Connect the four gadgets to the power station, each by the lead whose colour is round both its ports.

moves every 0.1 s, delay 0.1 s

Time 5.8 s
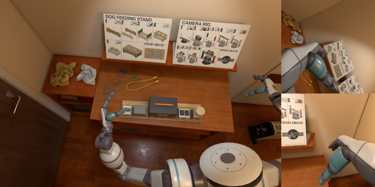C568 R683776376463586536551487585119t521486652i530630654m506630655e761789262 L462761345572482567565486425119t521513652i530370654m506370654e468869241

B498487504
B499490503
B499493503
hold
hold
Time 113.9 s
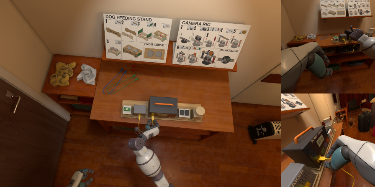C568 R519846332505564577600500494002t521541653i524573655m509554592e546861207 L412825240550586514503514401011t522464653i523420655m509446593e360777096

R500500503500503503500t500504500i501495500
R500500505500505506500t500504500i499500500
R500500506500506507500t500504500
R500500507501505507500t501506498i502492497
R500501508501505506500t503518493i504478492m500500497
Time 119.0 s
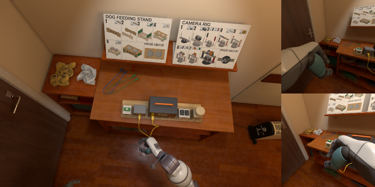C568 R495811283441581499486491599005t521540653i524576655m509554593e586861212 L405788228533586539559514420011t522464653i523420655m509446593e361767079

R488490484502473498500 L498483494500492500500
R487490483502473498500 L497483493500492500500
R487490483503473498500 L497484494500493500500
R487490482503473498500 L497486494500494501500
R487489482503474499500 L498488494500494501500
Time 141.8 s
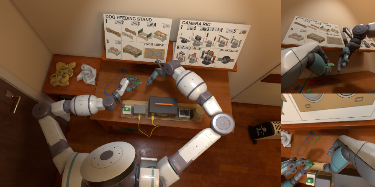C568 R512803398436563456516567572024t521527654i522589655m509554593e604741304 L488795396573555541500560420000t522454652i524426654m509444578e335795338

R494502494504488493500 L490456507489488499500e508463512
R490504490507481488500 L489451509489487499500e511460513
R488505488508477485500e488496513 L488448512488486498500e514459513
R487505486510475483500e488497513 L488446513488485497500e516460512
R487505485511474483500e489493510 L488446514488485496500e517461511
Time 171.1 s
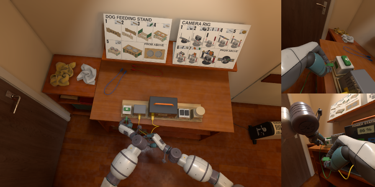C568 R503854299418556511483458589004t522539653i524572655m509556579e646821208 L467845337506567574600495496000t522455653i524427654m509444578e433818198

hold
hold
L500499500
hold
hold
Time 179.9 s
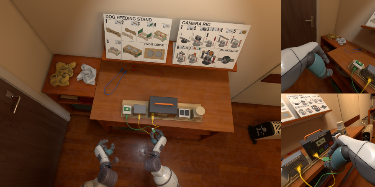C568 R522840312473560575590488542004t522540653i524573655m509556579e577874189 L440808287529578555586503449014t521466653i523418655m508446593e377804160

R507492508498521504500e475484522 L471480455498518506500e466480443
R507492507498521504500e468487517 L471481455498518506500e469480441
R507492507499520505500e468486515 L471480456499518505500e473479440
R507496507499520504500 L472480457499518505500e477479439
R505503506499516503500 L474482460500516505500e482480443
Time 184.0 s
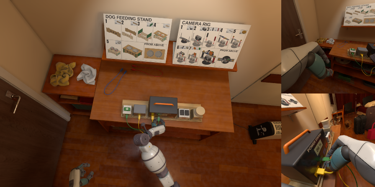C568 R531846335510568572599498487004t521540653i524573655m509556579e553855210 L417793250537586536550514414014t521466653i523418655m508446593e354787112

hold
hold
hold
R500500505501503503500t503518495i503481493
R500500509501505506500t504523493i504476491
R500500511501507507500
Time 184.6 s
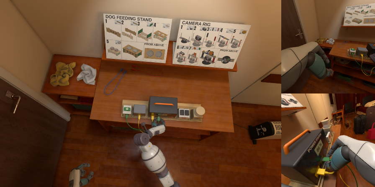C568 R531846335510568572599500486004t519540653i524572655m509556579e552854211 L417793250537586536550514414014t521466653i523418655m508446593e354787112

R500501512501506507500t507522493i504475490
R500501511501505505500t507521493
hold
R500501500500498498500
R500500496499494494500
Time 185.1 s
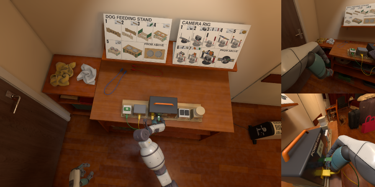C568 R531846339511568572597509477002t516542652i524573655m509556579e547850213 L417793250537586536550514414014t521466653i523418655m508446593e354787112

R500501497
R500500498500498498500i504476491
hold
hold
hold
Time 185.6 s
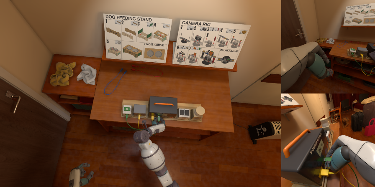C568 R531846338510568572598504482003t518541653i524572655m509556579e550852212 L417793250537586536550514414014t521466653i523418655m508446593e354787112

R501500500499500504500t504523492
R501499501498501507500
R502498502498501510500
R502499502498501510500
R502500502499501510500e499498501
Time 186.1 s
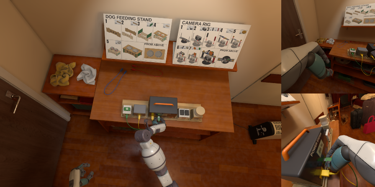C568 R531845338505570571598512481002t516541652i524572655m509556579e549852212 L417793250537586536550514414014t521466653i523418655m508446593e354787112

R502500502500501509500
R501500502500500503500
R499500502500499497500
R498501503500499495500
R499501502500500497500
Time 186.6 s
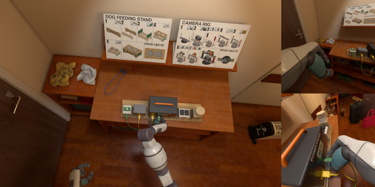C568 R532845338500571571596520480002t515541652i524572655m509556579e548851213 L417793250537586536550514414014t521466653i523418655m508446593e354787112

R499500502
Rt508522493
hold
hold
R499500500t509519494i504480492
R499500498500499499500t508517495i503482493
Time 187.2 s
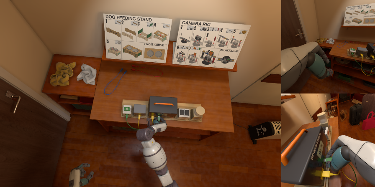C568 R532845338502571571596517480002t515541652i524572655m509556579e548851213 L417793250537586536550514414014t521466653i523418655m508446593e354787112

R499500494500497497500t508516495i503484494
R499500492500495495500t506515496i502485495
R499500492500496496500t505515496i502486495
R500500497500498498500i502487495
Rt504514496
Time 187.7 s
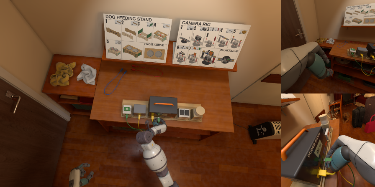C568 R531845335502571571598513485003t517540653i524572655m509556579e550854211 L417793250537586536550514414014t521466653i523418655m508446593e354787112

Ri502487496
R500500500
Ri502487496
Rt504513497
hold
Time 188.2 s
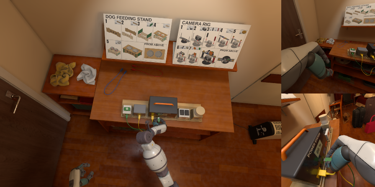C568 R531845336502571570598512485003t517540652i525572655m509556579e551854211 L417793250537586536550514414014t521466653i523418655m508446593e354787112

hold
R501499500498502506500
R501498500495503512500
R501497500496502510500
R500500500
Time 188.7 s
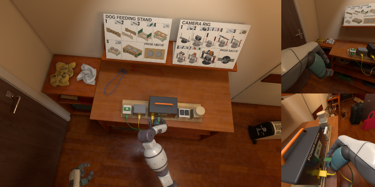C568 R531845336495574568596522482003t518540653i525572655m509556579e548852212 L417793250537586536550514414014t521466653i523418655m508446593e354787112

hold
hold
hold
R500499502
R500499504
R501499505
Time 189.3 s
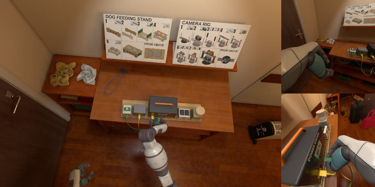C568 R531845336495574567596523482003t518540653i525572655m509556579e548852212 L417793250537586536550514414014t521466653i523418655m508446593e354787112

R500500504500501500500t503513496
R500500503500501501500
R500501501500501502500
R500501501
R500502501500501501500
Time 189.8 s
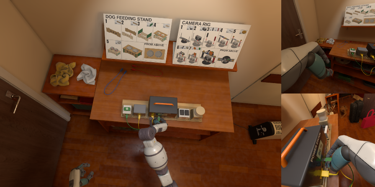C568 R532845337495574567595524481003t517541652i525572655m509556579e547850213 L417793250537586536550514414014t521466653i523418655m508446593e354787112

R500500502
R500499502500501501500
hold
R500500502500501500500
hold
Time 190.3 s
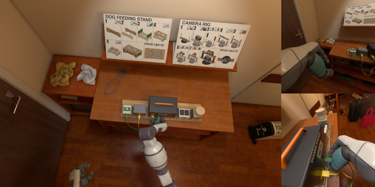C568 R532845338495574567595525479003t516541652i525573655m509556579e546850213 L417793250537586536550514414014t521466653i523418655m508446593e354787112

hold
hold
hold
hold
hold
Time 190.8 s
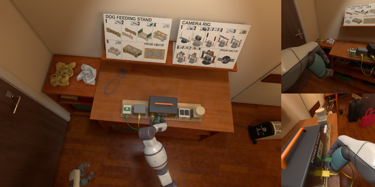C568 R532845338496574567595525479003t516541652i525573655m509556579e546850213 L417793250537586536550514414014t521466653i523418655m508446593e354787112

hold
R500500501500502501500
R500500502500504502500
R501500502500504504500
R502499502501502505500
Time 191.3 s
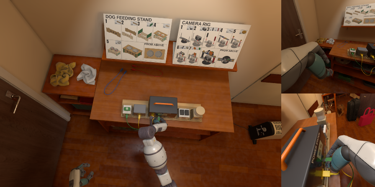C568 R531845338497574567593527476003t516541652i525573655m509556579e545849214 L417793250537586536550514414014t521466653i523418655m508446593e354787112

R502500502501500507500e502501500
R501500502501500507500
R500501503500500505500
hold
R499501502500500498500
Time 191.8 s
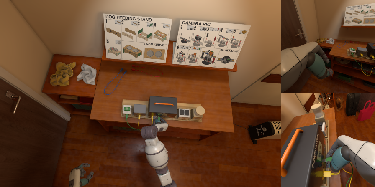C568 R532845338490573568590536475003t515541652i525572655m509556579e545849213 L417793250537586536550514414014t521466653i523418655m508446593e354787112

R500501502500500495500
R499501503500500494500
R499500503500500495500
R500499503500500497500
Rt507512497i501487496
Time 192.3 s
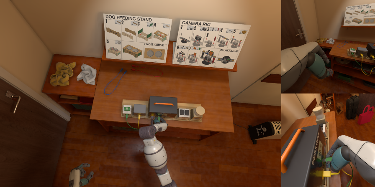C568 R532845338496573568592529475002t515541652i525573655m509556579e545849214 L417793250537586536550514414014t521466653i523418655m508446593e354787112

hold
hold
R500501502
R500501500500500498500
R499500498500500496500
R498500497499501491500
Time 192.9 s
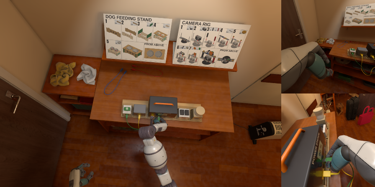C568 R532845338496574568593527475003t515541652i524573655m509556579e545848214 L417793250537586536550514414014t521466653i523418655m508446593e354787112

R498500496499501488500
R498500497500501491500
R499500499
hold
hold
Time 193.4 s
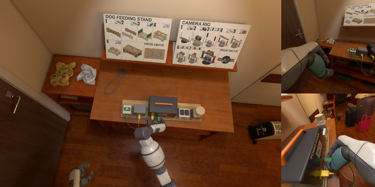C568 R531845337507574567595515474003t518541652i524573655m509556579e545848214 L417793250537586536550514414014t521466653i523418655m508446593e354787112

hold
hold
R500500500499497496500
R499500500499494493500
R499501501t502513497i502487496
R499500502500498498500
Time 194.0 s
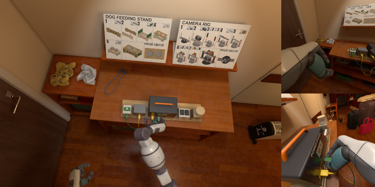C568 R531845337508574567597509479003t518541652i524573655m509556579e547849214 L417793250537586536550514414014t521466653i523418655m508446593e354787112

R500500502
R500500502
R501500502500500501500
R500500503500501502500
R500500503
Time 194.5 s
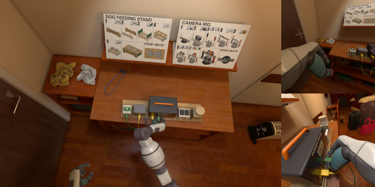C568 R531845338508574567597509479003t516541653i524573655m509556579e547849214 L417793250537586536550514414014t521466653i523418655m508446593e354787112

R500500503500501500500
hold
R500500502
hold
hold
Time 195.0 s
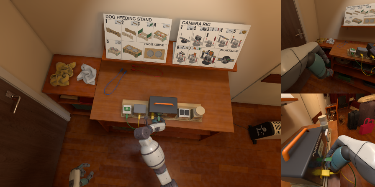C568 R531845338508574567597509478003t516541652i524573656m509556579e546848215 L417793250537586536550514414014t521466653i523418655m508446593e354787112

R500500502499501500500t505517495i503482494
R500501503498502500500t505518494i503481493
R500500503497502499500
R500500503496502498500
R500499503497502498500
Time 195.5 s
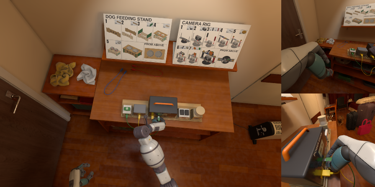C568 R531845338510576564597508475002t515542652i524573655m509556579e545846216 L417793250537586536550514414014t521466653i523418655m508446593e354787112

R500498503
R500499503501501501500
R500500503502501503500
R500502503502501504500
R500503503501501504500t508517495
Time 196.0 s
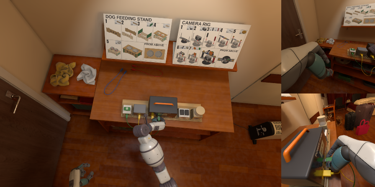C568 R531845339511577563596509473001t514543651i524573655m509556579e544844217 L417793250537586536550514414014t521466653i523418655m508446593e354787112

R500502503
R500501503500501501500
R500501503500501499500
R499501503500500499500
R499501503501499499500
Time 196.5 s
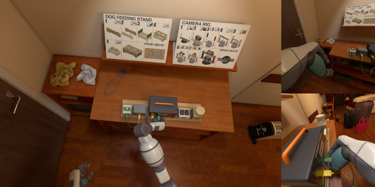C568 R531845339510577564595511471001t514543651i524573655m509556579e543844217 L417793250537586536550514414014t521466653i523418655m508446593e354787112

hold
R500501503
Rt509516495
hold
hold
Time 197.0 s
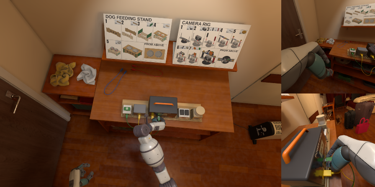C568 R531845339510576564595511472001t514543651i524574655m509556579e544844217 L417793250537586536550514414014t521466653i523418655m508446593e354787112

R499500504497502500500
R498499504494504499500
R497498505492505499500
R497498505493504498500
R498499505495503499500
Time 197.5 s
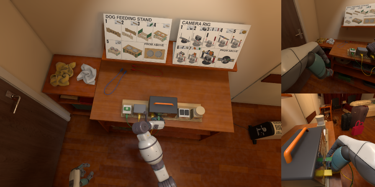C568 R531844339514581557594508466001t514543651i524574656m509556579e541839220 L417793250537586536550514414014t521466653i523418655m508446593e354787112

Rt510516496
hold
R500501504
hold
hold
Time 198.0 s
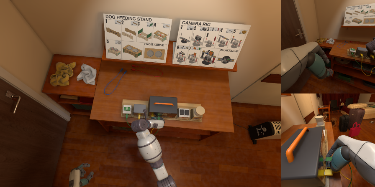C568 R531844339516583554593506464001t515544651i524575656m509556579e539835222 L417792250537586536550514414014t521466653i523418655m508446593e354787112

R500501504501499501500t511524492i506470488
R501501504502500503500t511529488i507464484
R501501505502501503500t511530488
R500501506502502503500
R500500507502503502500t512529488i507464483
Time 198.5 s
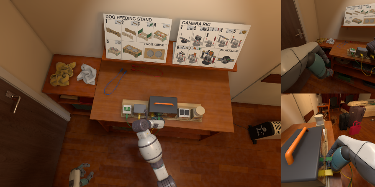C568 R531844340514582555593509463000t514545651i524574656m509556579e539836222 L417792250537586536550514414014t521466653i523418655m508446593e354787112

R499500508502504502500
R499500508501503502500
Rt513527490i507463483
R500501505501498500500
R499502503501496499500e507506499
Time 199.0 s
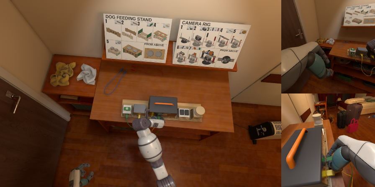C568 R531844341514582556590512459000t511547650i524575656m509556579e538833223 L417792249537586536550514414014t521466653i523418655m508446593e354787112

R499503500501494498500
R499503498500494498500
R499502498500496498500
Rt512529488i507464483
hold
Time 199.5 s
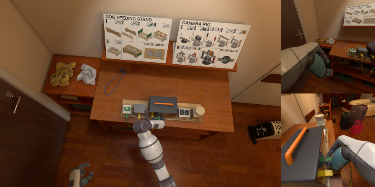C568 R531844340513581557593510466000t513545651i524574655m509556579e541837221 L417793250537586536550514414014t521466653i523418655m508446593e354787112

hold
Rt510528489i506466485 L501501502t500499500i500501500
R499502500t505514496i503483494 L507502511499501500500t500496500i500505500
R499503501t500499500i499500500 L514505522499503500500t500495500i500506500
R499502501i499500500 L523507535498504500500t500495500i501506500
R499501500500499500500i499500500 L528509544498505500500t500499500i500502500e515509553
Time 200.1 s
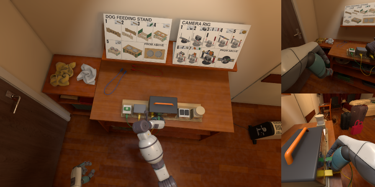C568 R531845340513581557594510466002t512543651i524575656m509556579e541838221 L421794255538586534547513413007t521462653i523423655m508446593e356790122

R500501495502495498500t501500500i500500499 L531509548498505500500t501491497i502510497m500500498e518508556
R501502489505490495500t501499500i500501499 L531508549499505500500t500499500i500501500m500499500e521507555
R501504484507488494500t501495500i499505499m500500501 L531509548499505500500t500497499i500504499e524508554
R500503484507487494500t505491501i499507499m500498505 L532508549499506500500t501490497i502510497m500500498e525505551
R501503485507488494500t507492502m500499504 L532509549498506500500t500501501i500498501m500500501
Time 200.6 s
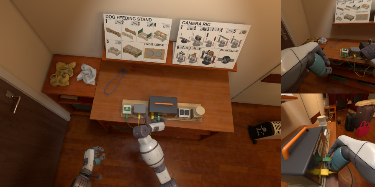C568 R531845336510577563597506477006t513541651i523578655m509556579e546847216 L435798277541587527540509409001t522458653i524428654m508445592e365793145

R501503486507488494500t506496501i500501500m500499508 L531509549498505500500t500499500i499500500m501500500
R501503491505492496500t503500501m500500506 L531509550499505500500t499506502i498492502m500500501
Rt502502500m500500504 L531508550499505500500
Rm500500503 L532509549499505500500e536498544
Rt501501500 L531509549499505500500i500499500e538495543
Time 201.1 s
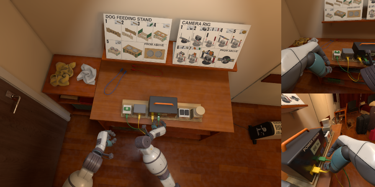C568 R531846331505571571600500493014t521534653i523582655m509554588e555858208 L451803301544588519530505405001t521457653i524427655m508446592e381794170

Rm499500503 L531509550499505501500e542494542
Rm499500503 L531509550499505501500e546494542
L532509550499505501500e549492540
L531509549499505500500
L531509550499505500500
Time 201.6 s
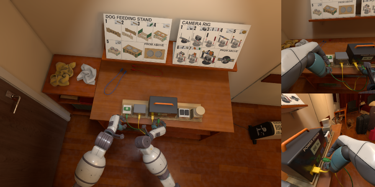C568 R531846331505571571600500493012t521535653i523582655m508554593e555858208 L469808328545589510519501402002t521458653i524426655m508446592e410790195

L531508549499505501500
L527508542499504501500
L522507534500503501500
L518507530500502501500
L515510524500502501500e555478516
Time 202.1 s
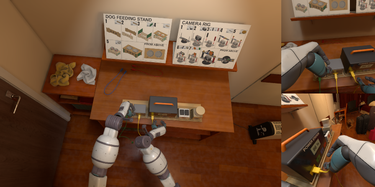C568 R531846331505571571600500493012t521535653i523582655m508554593e555858208 L482812346545589503511498401002t521458653i524426655m508446592e436784208

L510514517
L504517512
L503518510501500500500
L503520507e543487505
L504520502e523499503
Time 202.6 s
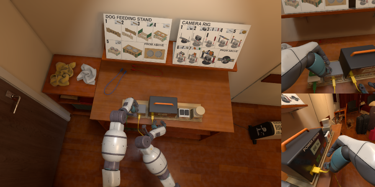C568 R530846331505571571600500493012t521535653i523582655m508554593e555858208 L487819354545589502508498400002t521458653i524426655m508446592e460776213

L500519501
L498518500
L499512501
hold
hold
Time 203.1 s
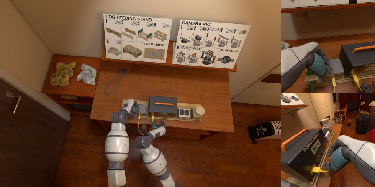C568 R530846331505571571600500493012t521535653i523582655m508554593e555857208 L488826354545589502508498400002t524458653i524426655m508446592e466776214

Lt497501500
L500510501
Lt496501500
hold
R500502502 Lt495501501
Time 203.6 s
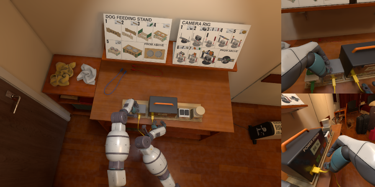C568 R531846331505571571600500493012t521535653i523582655m508554593e555857208 L488826354545589502508498400002t523458653i524426655m508446592e466776214

R500503503 Li499499501
hold
Lt494502500
Lt494503500
hold
